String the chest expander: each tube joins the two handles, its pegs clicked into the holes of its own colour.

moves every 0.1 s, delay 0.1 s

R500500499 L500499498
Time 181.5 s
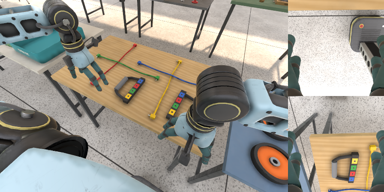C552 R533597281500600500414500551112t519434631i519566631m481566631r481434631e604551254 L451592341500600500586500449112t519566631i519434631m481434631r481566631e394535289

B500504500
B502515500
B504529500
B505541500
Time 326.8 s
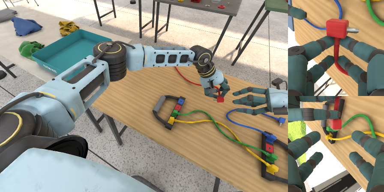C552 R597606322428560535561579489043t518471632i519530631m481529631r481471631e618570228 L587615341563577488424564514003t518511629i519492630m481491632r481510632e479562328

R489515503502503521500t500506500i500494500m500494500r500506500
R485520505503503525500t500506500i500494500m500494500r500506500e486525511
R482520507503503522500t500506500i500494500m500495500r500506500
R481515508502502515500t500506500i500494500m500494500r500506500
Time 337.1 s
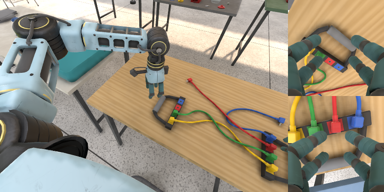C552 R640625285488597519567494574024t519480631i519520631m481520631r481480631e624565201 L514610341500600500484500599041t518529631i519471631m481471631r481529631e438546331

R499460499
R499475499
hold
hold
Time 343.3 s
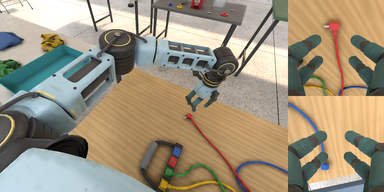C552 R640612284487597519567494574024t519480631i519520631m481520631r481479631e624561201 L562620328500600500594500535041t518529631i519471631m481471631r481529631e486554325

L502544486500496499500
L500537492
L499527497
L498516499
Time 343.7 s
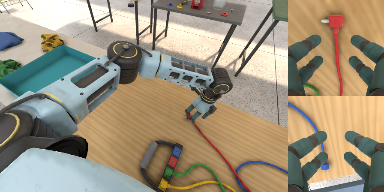C552 R640612284487597519567495574024t519480631i519520631m481520631r481479631e624561201 L563635323500600500592500539041t518529631i519471631m481471631r481529631e489561324

hold
hold
hold
hold
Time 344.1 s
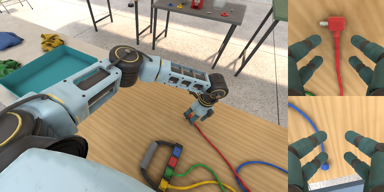C552 R640612284487597519567494574024t519480631i519520631m481520631r481479631e624561201 L563639323500600500592500540041t518529631i519471631m481471631r481529631e489563323

Rt500491500i500509500m500509500r500491500 L500504498t500495500i500505500m500505500r500495500
L500509497500499500500
L500515496t500495500i500505500m500505500r500495500
L500518497t500495500i500505500m500505500r500495500
L499516499500499500500t500495500i500505500m500505500r500495500
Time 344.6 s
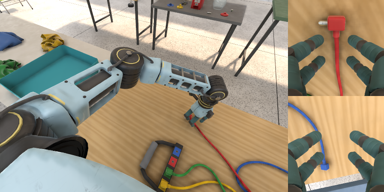C552 R640612284487597519567495574040t519472631i519528631m481528631r481471631e624561201 L564641322500600500592500540032t518524631i519476631m481475631r481524631e490564322

L498512501t500494500i500505500m500505500r500495500
L497507503t500494500i500505500m500505500r500495500
R497499500500499500500 L497503504t500494500i500505500m500505500r500495500
R493498502500495500500 L496501505t500494500i500505500m500505500r500495500
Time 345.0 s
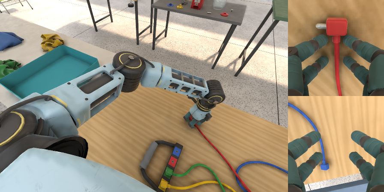C552 R640612284487597519567495574042t519471631i519529631m481529631r481470631e624561201 L564646322500600500591500541019t518517631i519481631m481481631r481519631e491567321

R487498506500488501500 L496500504t500495500i500505500m500505500r500495500
R478497511501479501500 L497501503t500495500i500505500m500505500r500495500
R470496516501471502500 L497501502t500494500i500505500m500505500r500495500
R465495519501465503500 Lt500494500i500505500m500505500r500495500
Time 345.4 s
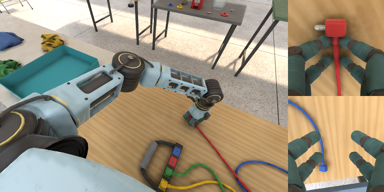C552 R636612286485597517559495581042t519471631i519529631m481529631r481470631e624562203 L563646324500600500591500541007t518510631i519487631m481487631r481513631e490567322

R462494520502463504500 L497501501t500494499i500506499m500505500r500495500
R462494520503462504500 Lt500492499i500507499m500505500r500494500
R461494520504462505500 Lt500497499i500503499m500507499r500493499
R461495520505462505500 Lm500508499r500492499
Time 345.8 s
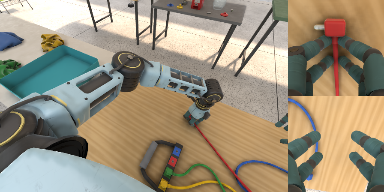C552 R625610292475596511522495597042t519471631i519529631m481529631r481470631e624563211 L563646324500600500591500541005t518508633i519487632m481489632r481511632e490567322

R462495520505463506500 L498500500t500488494i500515493m500515493r500485493
R462495519506463507500e492503531 L498496501t500472483i500538475m500537474r500463474
R462495519507464508500e491502532 L498490500t500461469i500550452m500549450r500450449
R462495519508464508500e490500530 L498482499502501497500t500460466i500551446m500550444r500449443
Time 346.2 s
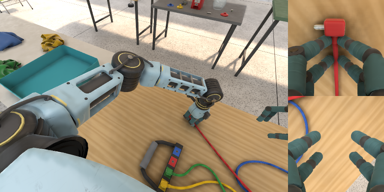C552 R613609299466594504481489598042t519471631i519529631m481529631r481470631e622565221 L563646324500600500591500541003t518507632i519488632m481490633r481510633e490567322

R461495519509464508500e488503532 L498476496503502493500t500464472i500548456m500547454r500452453e486483510
R461494519510464509500e486503533 L497472494507504485500t500468478i500543466m500543464r500456463
R461495519511465510500 L495469491509507477500t500473483i500538475m500537473r500462472
R461495519511465511500 L494466488510510471500t500470481i500541471m500540469r500459468
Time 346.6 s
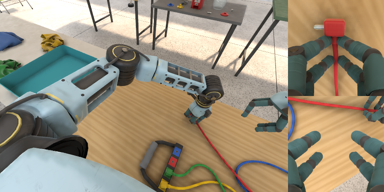C552 R599607306456590495441475577042t519471631i519529631m481529631r481470631e617566233 L563638323510599505592489538003t518507632i519488632m481490633r481510633e482560327

R461495519512466511500 L494465484510512467500t500467477i500545464m500544462r500455461
R461495519513466512500 L495466478509514466500t500464472i500548457m500547455r500452454
R461496519514467513500 L495468471508515466500t500461468i500550450m500549448r500450447
R462496519514467514500 L495469463506518467500t500459464i500552443m500551441r500449440
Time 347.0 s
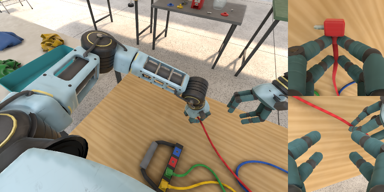C552 R588606311449585489423460550042t519471631i519529631m481529631r481470631e613567241 L563628319541590512587457525003t518507632i519488632m481490632r481510633e469556331

R463496518514469513500 L495470458504520469500
R468496515513474512500 L495474461503519474500
R475496512511480509500 L496479468501516480500
R485497507507487506500 L498487479501510488500
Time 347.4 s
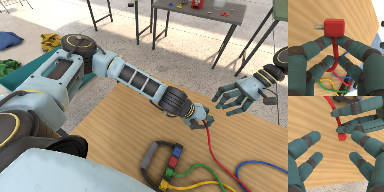C552 R577604317442579482419443513042t519471631i519529631m481529631r481470631e605568251 L562618307571570506570429506002t518507632i519488632m481490632r481510633e455560333

L499494489500506494500
Lt500460467i500551447m500550445r500449444
R499500498 L500500498t500464473i500548457m500547455r500452454
R499500498 Lt500468478i500543466m500543464r500456463
